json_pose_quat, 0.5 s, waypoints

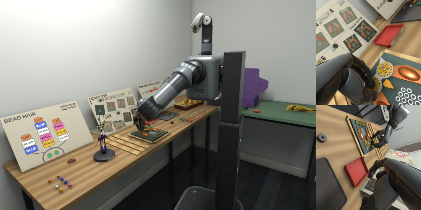R 520 -204 919, 44 1 -90, -8 100 -3, 29, tips 17 15 108, 27 77 109, 6 44 74, -13 40 67. L 459 126 854, -1 -1 -100, -85 52 0, 33, tips 17 -22 123, 26 -71 125, 6 -72 125, -13 -40 67. Base. Camera -272 1169 1378, 47 -84 -28, -88 -48 -4
{"right": {"position": [0.520, -0.204, 0.919], "rotation": [0.224, -0.042, 0.974, -0.004], "gripper": 0.029, "thumb": [0.017, 0.015, 0.108], "index": [0.027, 0.077, 0.109], "middle": [0.006, 0.044, 0.074], "ring": [-0.013, 0.040, 0.067]}, "left": {"position": [0.459, 0.126, 0.854], "rotation": [0.006, 0.490, -0.872, 0.004], "gripper": 0.033, "thumb": [0.017, -0.022, 0.123], "index": [0.026, -0.071, 0.125], "middle": [0.006, -0.072, 0.125], "ring": [-0.013, -0.040, 0.067]}, "base": [0.000, 0.000, 0.000]}

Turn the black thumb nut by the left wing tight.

{"right": {"gripper": 0.028, "index": [0.026, 0.077, 0.109], "middle": [0.006, 0.043, 0.074], "ring": [-0.013, 0.041, 0.066]}, "left": {"position": [0.461, 0.124, 0.856], "rotation": [-0.001, 0.865, -0.501, 0.010], "gripper": 0.032, "index": [0.026, -0.069, 0.125], "middle": [0.006, -0.070, 0.125]}}
